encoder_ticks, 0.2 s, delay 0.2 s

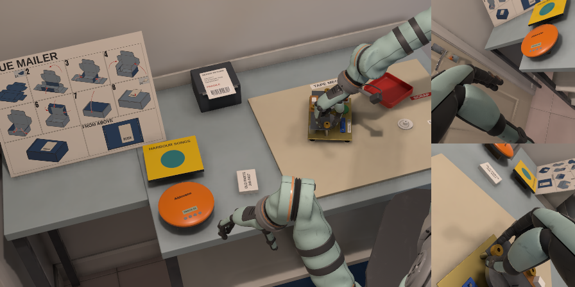R joints 13 88 -46 111 77 -25 10, 372 -384 68, 0 0 -100, 87 49 -1, 12, tips 13 22 105, 13 57 106, 5 37 60. L joints 18 -5 -19 131 43 -146 73, 392 103 193, 0 0 -100, -100 0 0, 81, tips 13 10 103, 18 -89 104, 3 -89 105. Torso joints 330. Base. Camera 83 775 1222, 33 -62 -71, -92 -39 -8
2200,3052,1530,3315,2929,1768,2159,12,13,22,105,13,57,106,5,37,60,2258,1987,1831,3537,2536,389,2883,81,13,10,103,18,-89,104,3,-89,105,330,0,0,2048

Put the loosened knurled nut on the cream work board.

2023,2853,1796,3428,2553,1298,2946,12,13,22,105,13,56,106,5,37,62,2260,1984,1833,3538,2537,386,2883,81,13,10,103,18,-89,104,3,-89,105,329,0,0,2048
